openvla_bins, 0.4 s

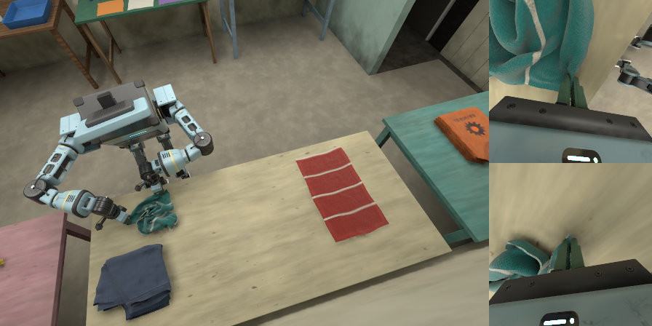R -611 308 1221, 15 54 83, -91 -25 32, 4. L -457 163 1299, 9 59 80, -39 -72 58, 4. Base. Camera 2000, -4 -50 -86

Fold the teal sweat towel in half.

125 119 115 126 136 135 0 129 121 113 125 129 126 0 128 128 128
